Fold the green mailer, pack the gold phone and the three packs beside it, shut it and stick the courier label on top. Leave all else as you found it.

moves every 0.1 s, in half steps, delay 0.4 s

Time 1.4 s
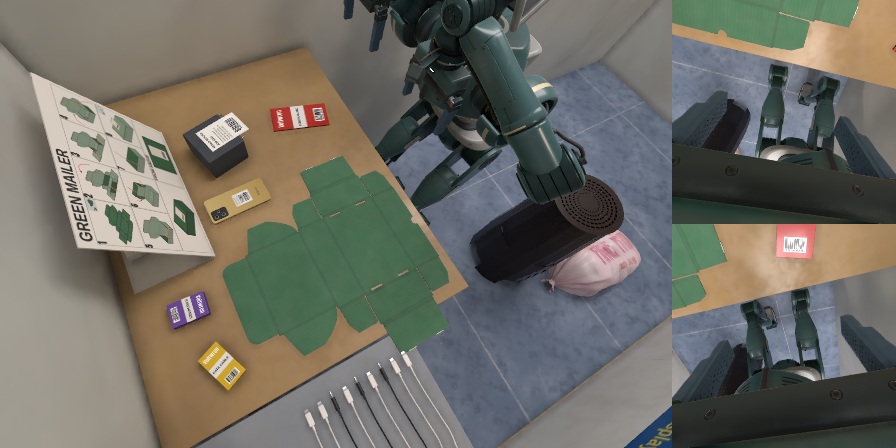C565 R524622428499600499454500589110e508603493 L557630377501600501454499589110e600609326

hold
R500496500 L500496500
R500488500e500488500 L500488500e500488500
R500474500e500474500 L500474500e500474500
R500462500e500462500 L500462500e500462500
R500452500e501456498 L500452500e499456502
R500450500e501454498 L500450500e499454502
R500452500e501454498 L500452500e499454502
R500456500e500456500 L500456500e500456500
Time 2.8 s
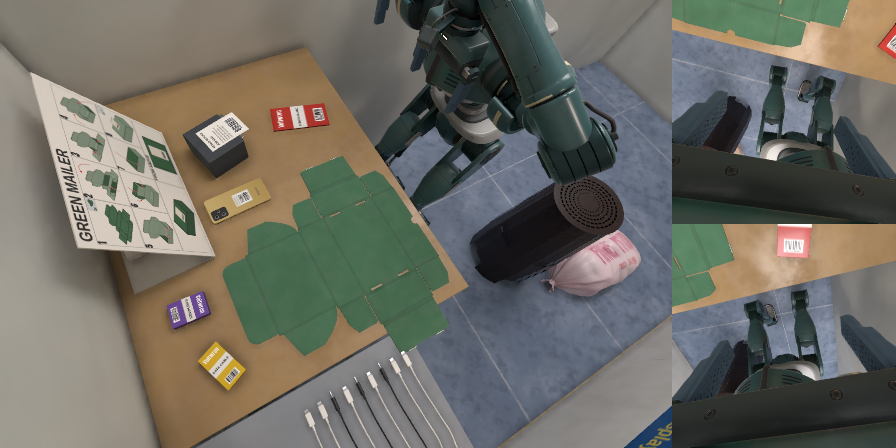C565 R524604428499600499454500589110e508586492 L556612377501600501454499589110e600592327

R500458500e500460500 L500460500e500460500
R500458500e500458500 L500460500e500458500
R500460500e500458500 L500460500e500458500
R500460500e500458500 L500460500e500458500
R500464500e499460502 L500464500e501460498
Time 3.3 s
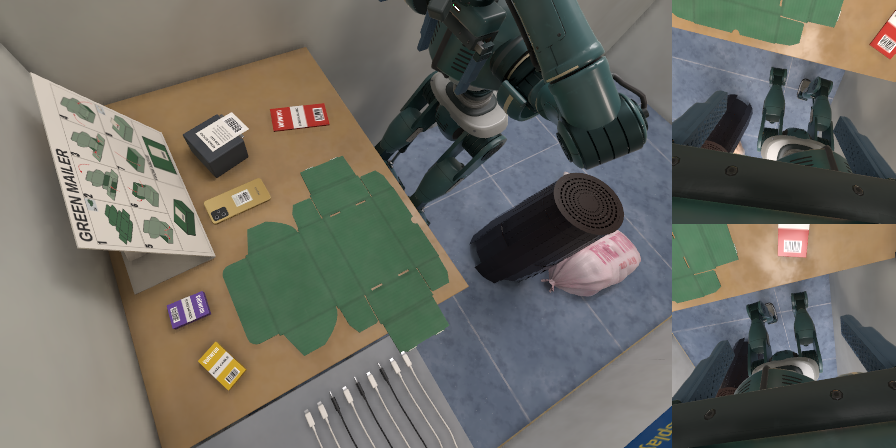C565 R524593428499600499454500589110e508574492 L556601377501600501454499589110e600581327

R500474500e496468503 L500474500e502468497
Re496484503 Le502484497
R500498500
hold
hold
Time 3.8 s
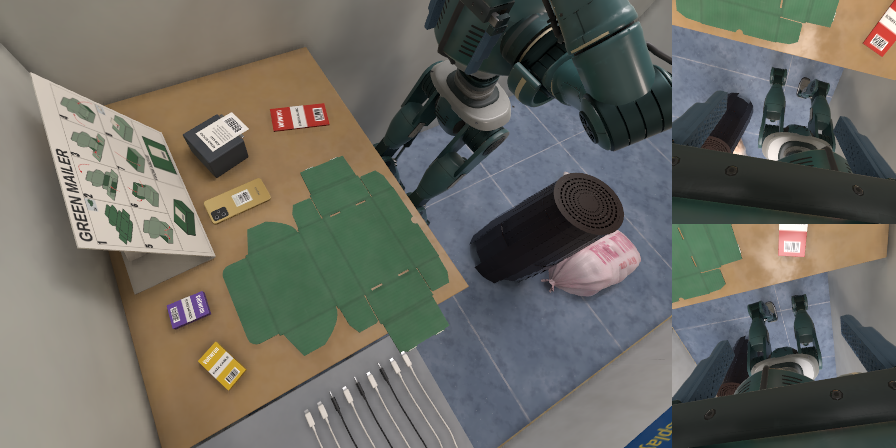C565 R524583428499600499454500589110e508564493 L557591377500600501454499589110e600570327

hold
hold
L500498500 B500502499
B500506498
B499511497
B499515495
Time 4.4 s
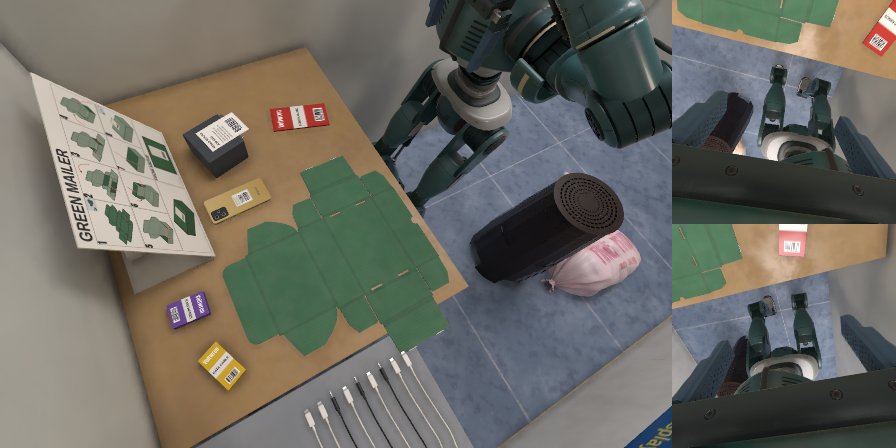C565 R524583428499600499454500589110e508563493 L557591377501600501454499589110e600570326

B499520493
B498524492
B498528491
B498531490
B498534489
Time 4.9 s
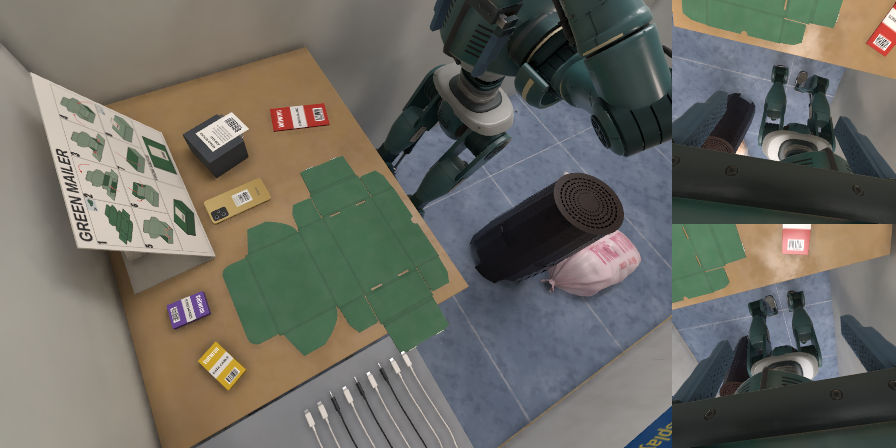C565 R527583424499600499455500589110e512563489 L559591372501600501455500589110e601570321

B498535488
B498537488
B498538487
B498538487
B498537488
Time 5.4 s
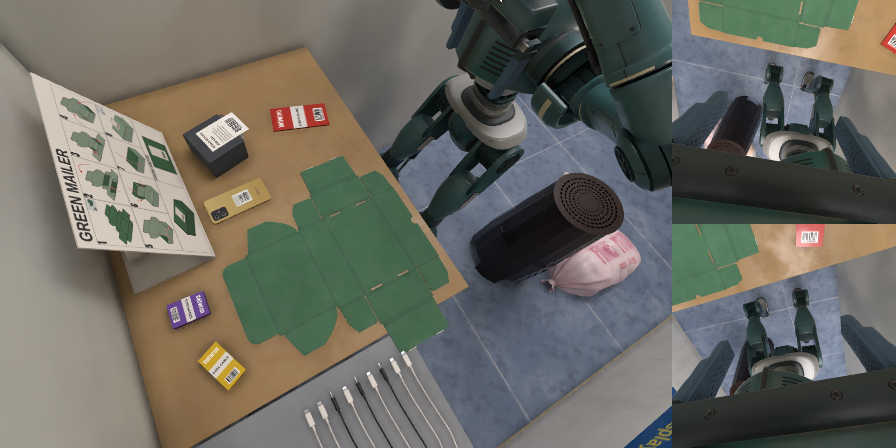C565 R535583412499600499459500591110e522563478 L564591360501600501458499591110e605570307

B498536488
B498534488
B498532489
B498529491
B498526492
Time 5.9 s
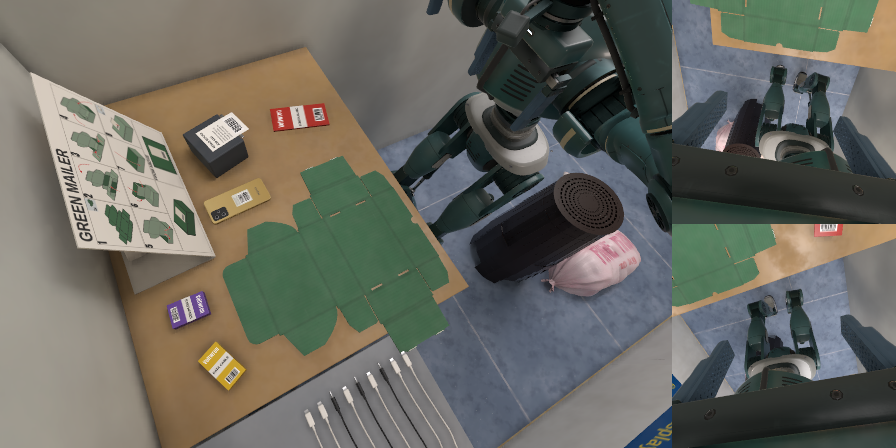C565 R543583399499600499463500593110e534563465 L571591345501600501463499593110e609570290

B498522493
B499518494
B499513495
B499508497
hold
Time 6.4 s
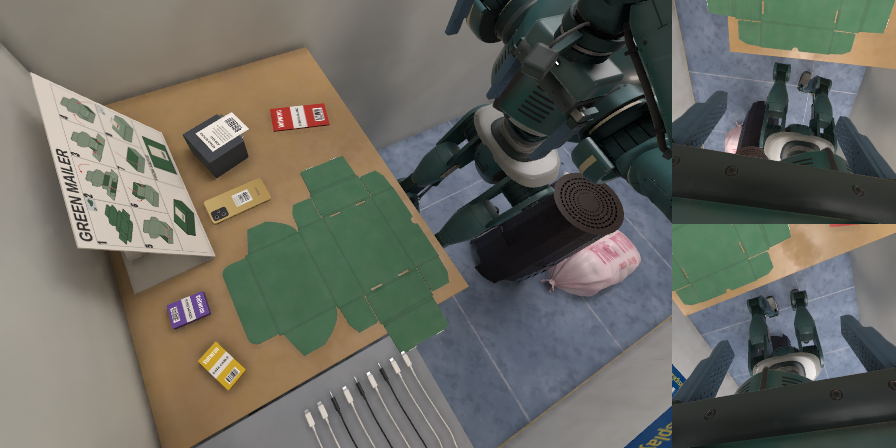C565 R550583388499600500466500594110e542563454 L575591333501600501466499594110e611570277

hold
hold
hold
hold
hold
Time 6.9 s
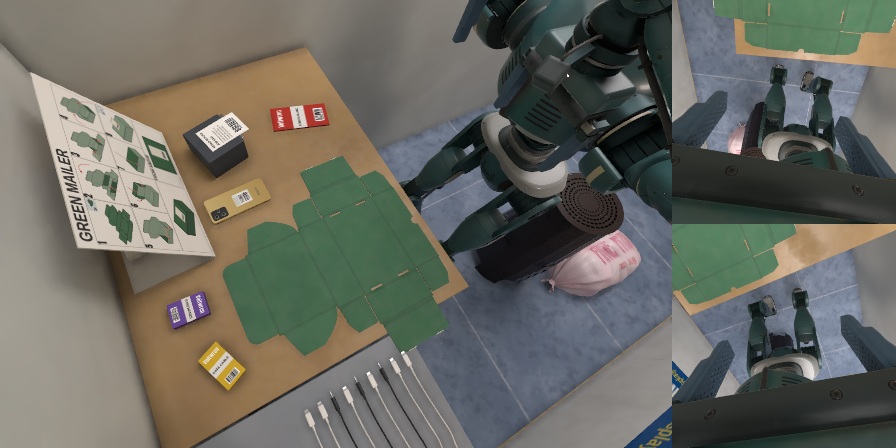C565 R551583385499600499467500594110e544563452 L576591330501600501467499594110e612570274

R497504498500504500500
R484514491498512499500
R467532481498526499500e481528489
R449550472497540498500e471544482
R437570465497554496500e467558481
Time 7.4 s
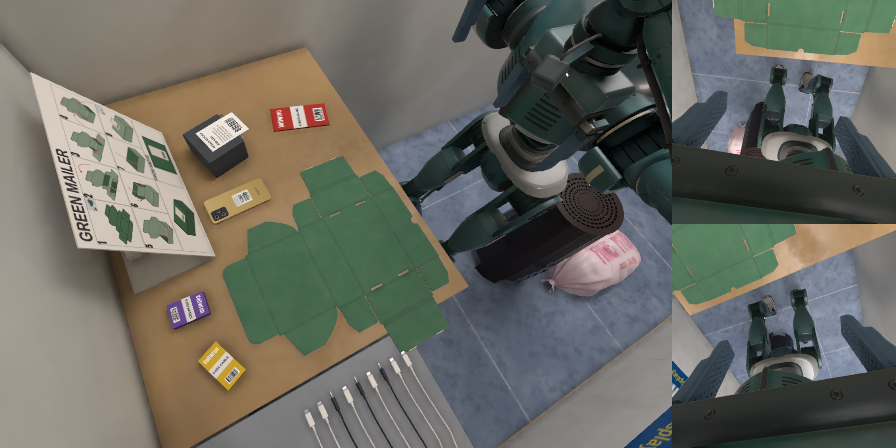C565 R551583385499600499467500594110e544563452 L576591330501600501467499594110e612570274

R427586462497564496500e466568479
R425604463499572497500e466580479
R424618464499576497500e469588478
R428628469501576498500e474594481
R436632476503576499500e480596482
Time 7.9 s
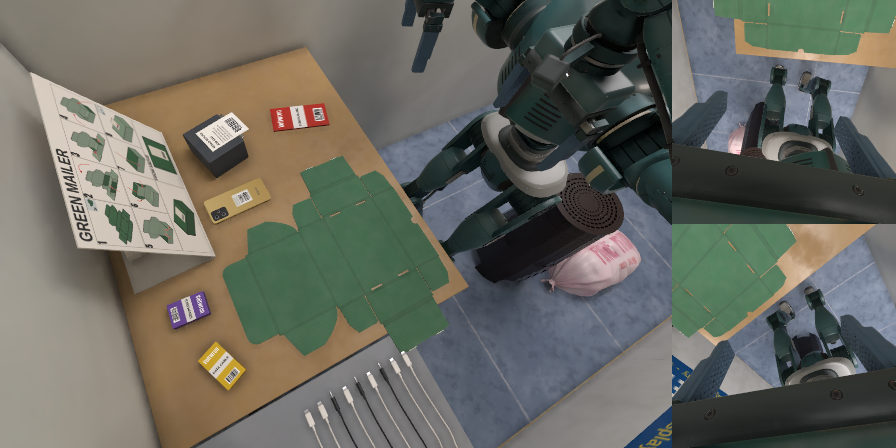C565 R537598378501600497508503600110e537576448 L576591330501600501467499594110e612570274

R448628482503570502500e487592486
R460618489503562502500e493582492
R472600493503552502500e499568493 Le499500502
R480578498503540502500e500552491
R489552499503526502500e502534497
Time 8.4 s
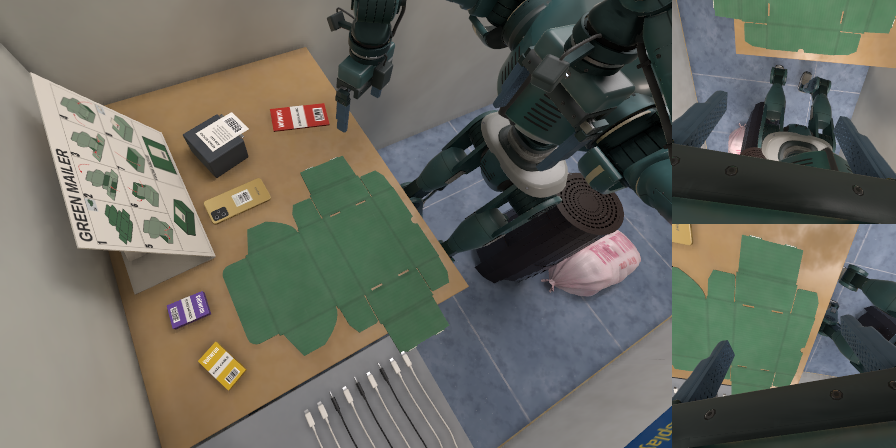C565 R519631370502600498570501572110e531600442 L576591330501600501467499594110e612570274

R496526500
hold
hold
hold
hold
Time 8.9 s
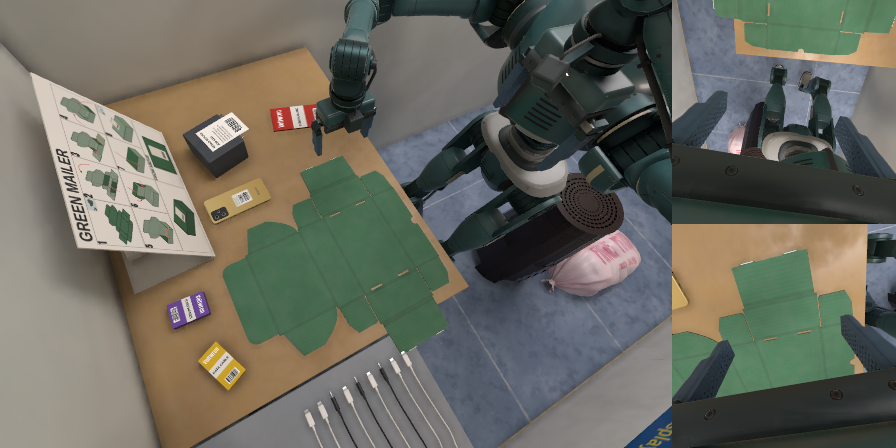C565 R514650370500600500589500546110e531612441 L576591330501600501467499594110e612570274

R517508507500500500460e500496516 L489528482501498498494e520502488
R538520514500502500460e501494528 L477560464e537504479
R558528512500502500460e501504526 L468580455502496497500e535510478
R569532504500500500460 L462586453503496495500e518524480
R577536497500500500460 L458592456503496495500e501538482
R578536491500500500460 L454594459502496497500
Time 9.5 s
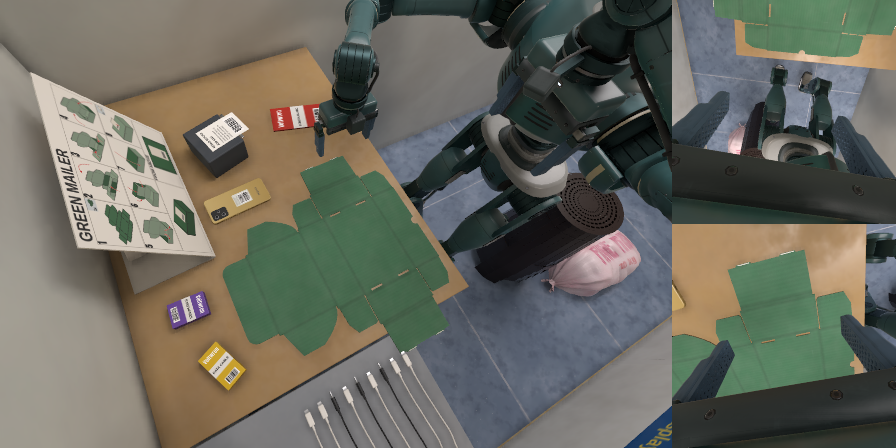C565 R518652371500600500589500546101e531611444 L573597327502600501466499594104e615570272

R584536485499500497460 L454596463500496496500
R586536477501500498460 L452596466500494496500
R588536469500500500460 L451596473502494497500
R590536461500500500460 L449594476502496497500e471534502
R593536456500500500462 L446594481502496497500e466532508
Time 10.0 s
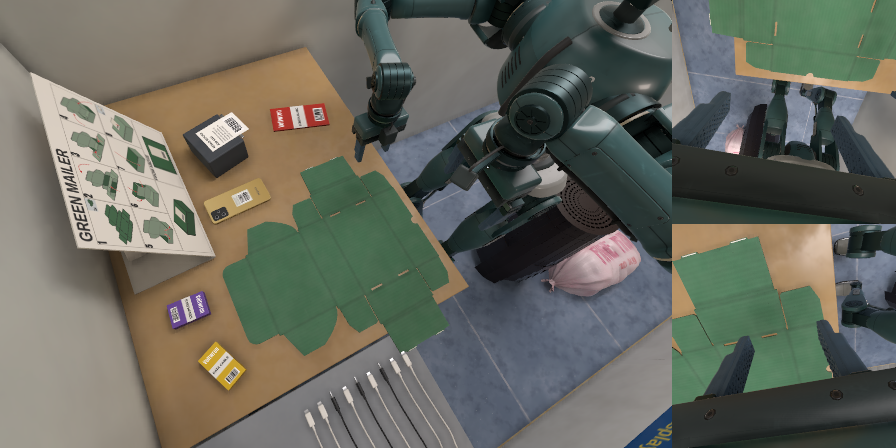C565 R538661370500600500589500546056e531617444 L562622315507600503462499593104e616580267

R588538453 L446594486502496497500e458540513
R567548455 L443596491502496497500e451550518
R541558459 L441596495502494497500
R523554463 L440596501502494497500
R514542467 L442594506502496497500
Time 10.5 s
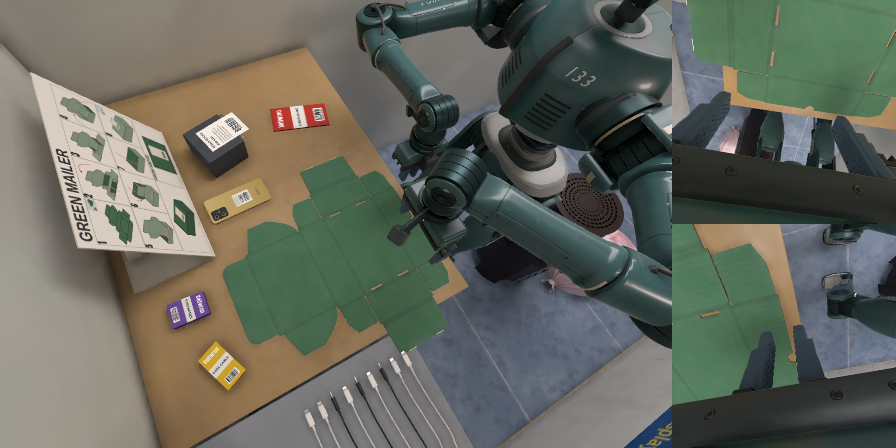C565 R560670360499600500589501546016e533622432 L550645310511599505458500591104e609588267

R507522479 L451586514502498497500
L463578521501498498500
R500500500498500499500 L475564528
L484548528
L492526518
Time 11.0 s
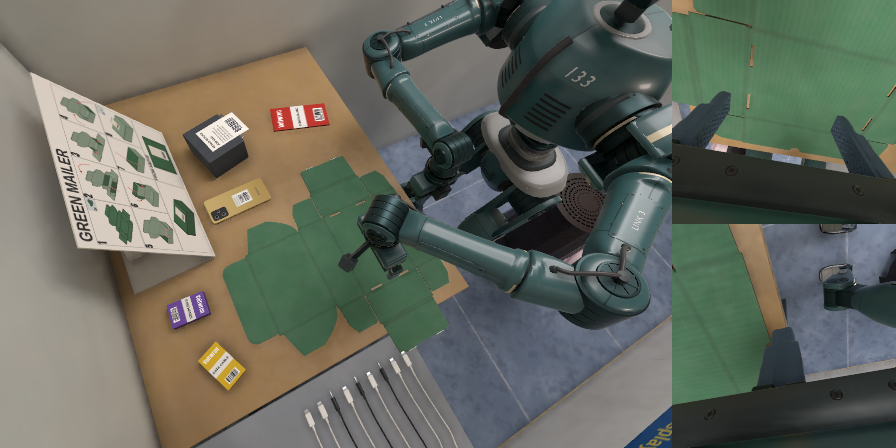C565 R569683350499600500589500545000e538630418 L534673310516598508455500589104e593604277

hold
hold
hold
hold
hold
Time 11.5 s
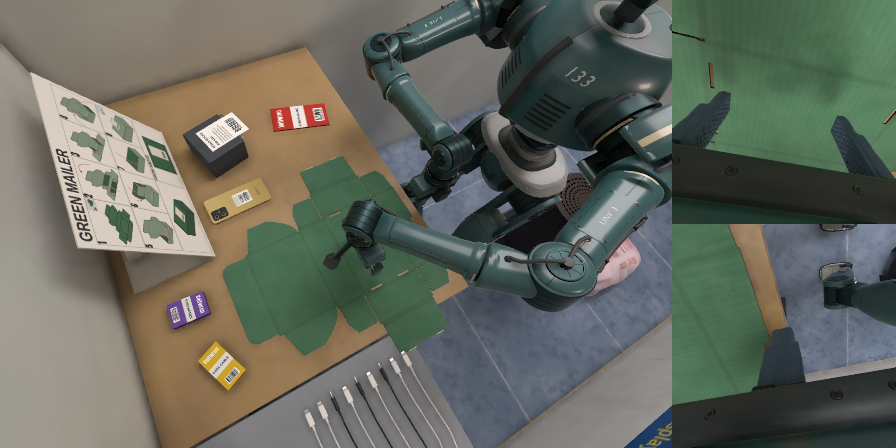C565 R569683350500600500589500546000e538630419 L531684315516598508454500589104e588610282

R498524499 L500524500
R497546496 L500548500
R499548497 L502552501
R499536497 L502538501
R500518500 L502522501
R498512499
hold
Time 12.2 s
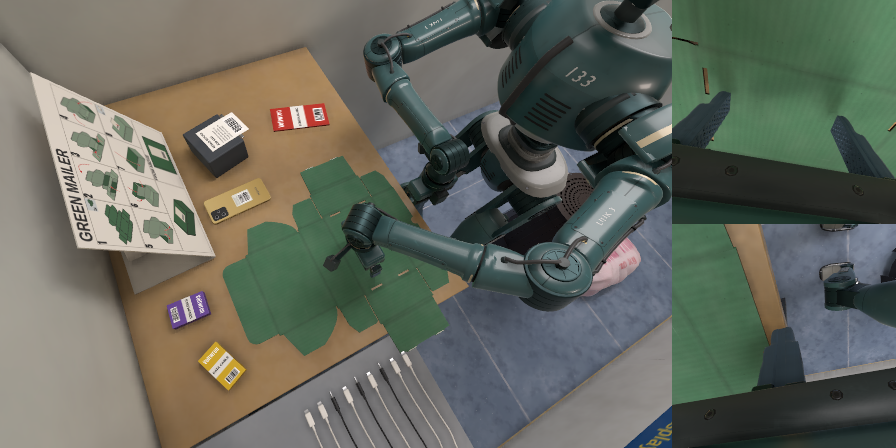C565 R568689349500600500589500545000e539633419 L531690315516598508454500589104e588614282

hold
R491506495 L502524501
R483500490 L502530501
R476500486
R481498489
R488496493
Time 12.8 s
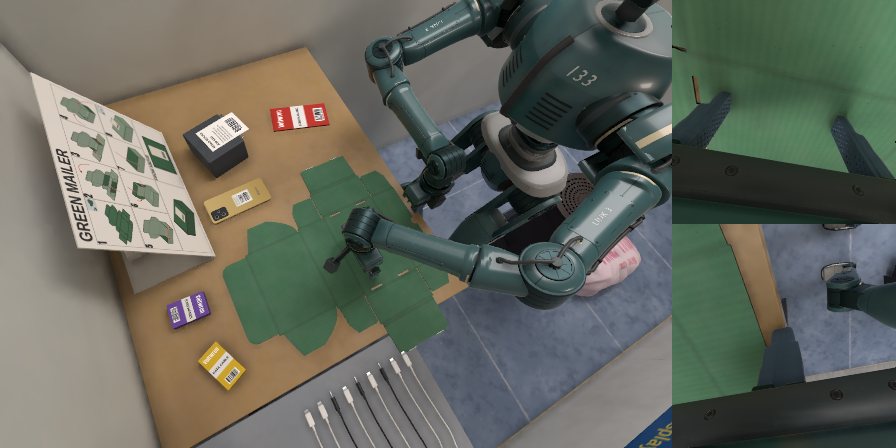C565 R569691349499600500589501546000e539633419 L531691315514599508454500589103e588614283

R488492493
R488484493
R488478493
R484470491
R481464489498500503500
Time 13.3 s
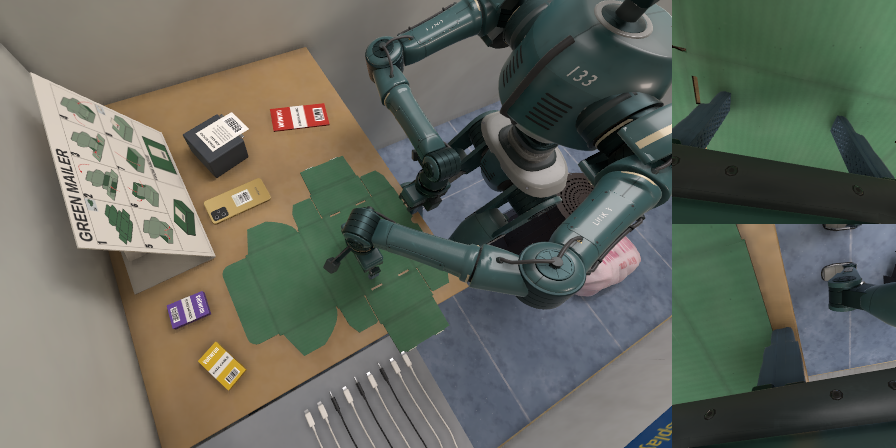C565 R566691348500600500589499546000e539633418 L531692315514599508454500589103e588615283

R474462485490500510500
R470462481480500519500
R461466476476500523500
R456472473475500525500
R454484472477500521500
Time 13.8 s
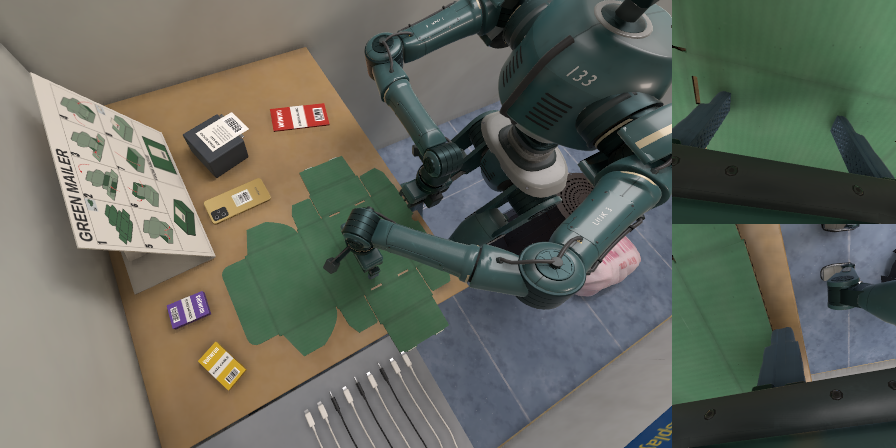C565 R564684347500600500589500546000e538629418 L530691315514599508454500589104e588614283

R456494473480498519500
R460496478484498516500
R462494479484498516500
R450498474480498519500
R441506470477496521500
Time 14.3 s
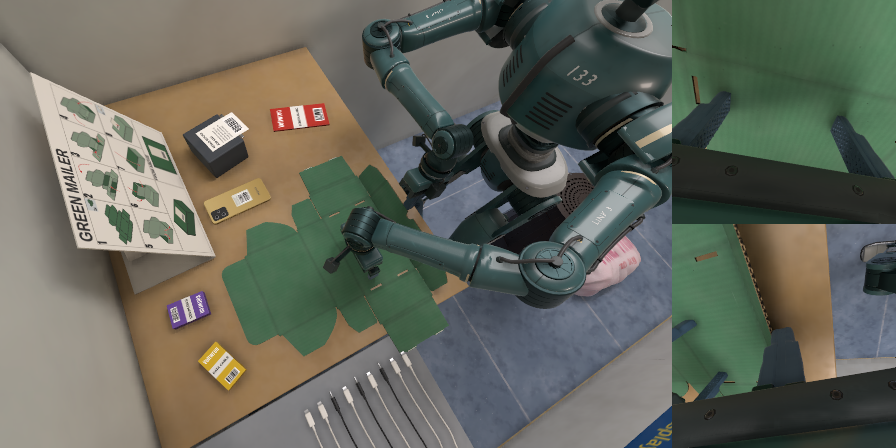C565 R558676343483597482586523545000e536625421 L530692315514599507454500589104e588614283

R443518471478496522500
R450530474479496521500
R461536480484498516500
R471536486491498511500
R483526493
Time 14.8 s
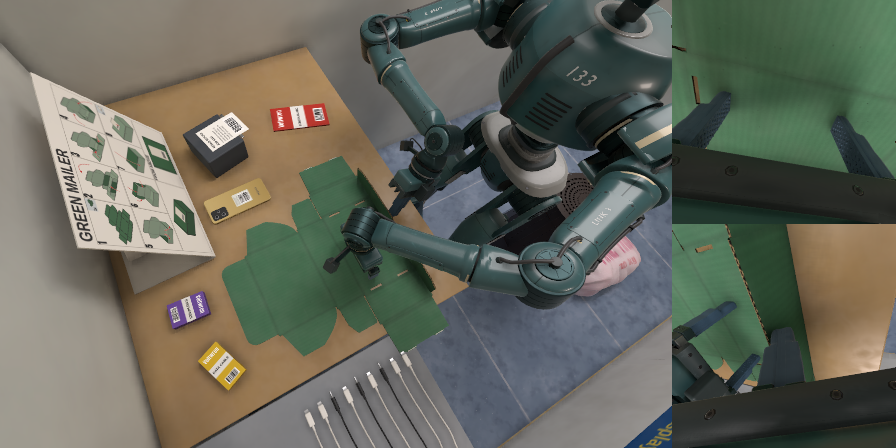C565 R545676336467587464578547541000e535625426 L530692315514599507454500589104e588614283

hold
hold
hold
hold
R490524497
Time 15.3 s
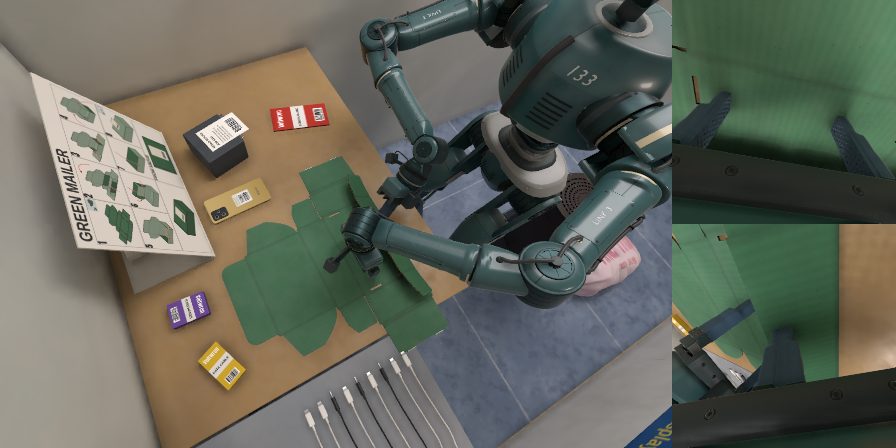C565 R539681333458578454571560537000e535629428 L530692315514599507454500589104e588614283

R489532496
R487536495
R487538495
R489540496
R489542496
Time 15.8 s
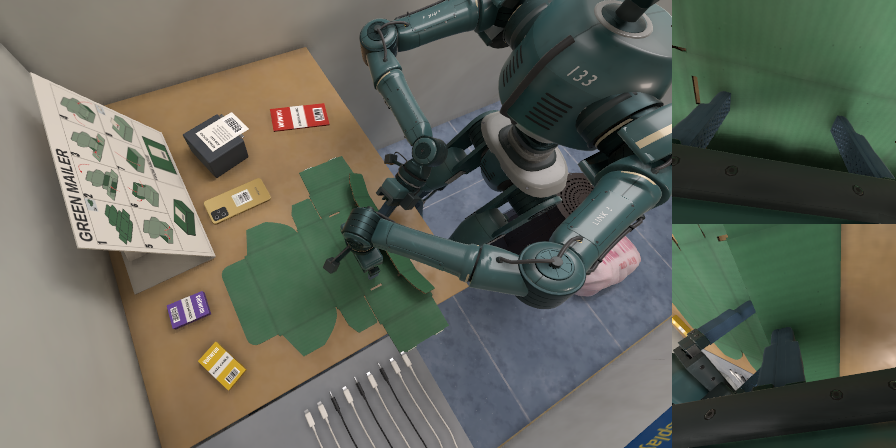C565 R538682333457578454571560537000e536630428 L530692315513599507454500589104e588615283

R489542496
hold
hold
R492536498
hold
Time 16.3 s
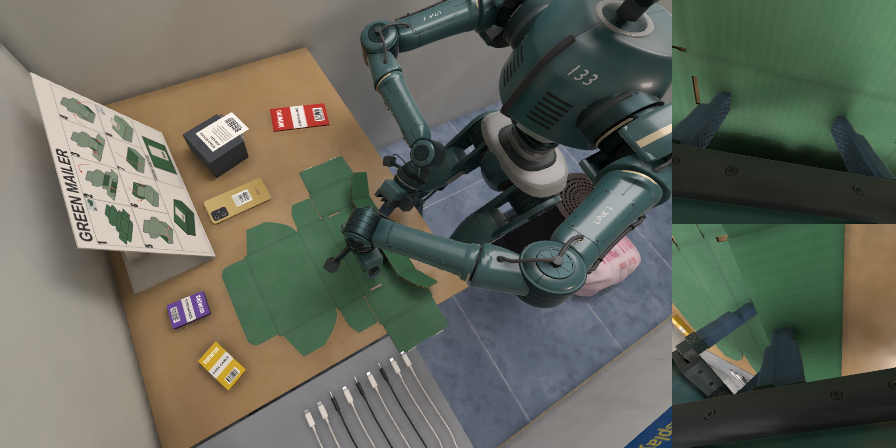C565 R537683332457577454570561536000e536630427 L530692315513599507454500589104e588615283

R497522501503500495500
R506508515508496490500
R517490530515492485500
R527474547520490481500 L506530501
R531462552520484481500
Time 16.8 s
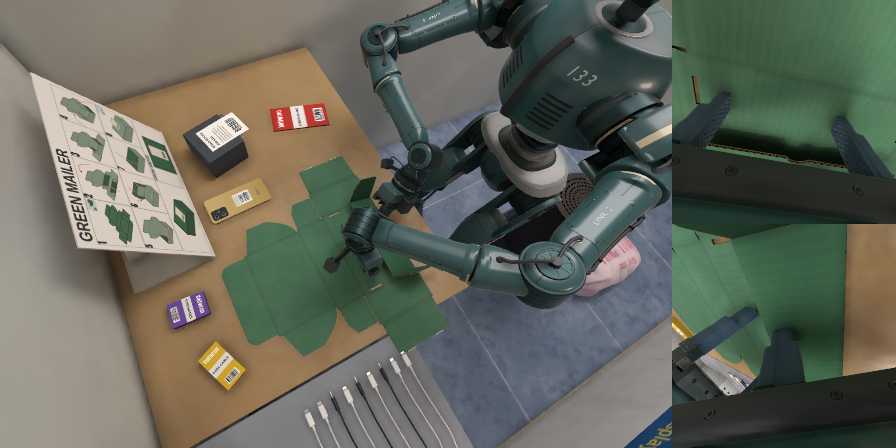C565 R537685332457578454571561537000e536631427 L530692315513599507454500589104e588615283

R531468552517478482500
R528482552514474483500
R526494551514472483500
R525500550512472482500
R518506549510472483500
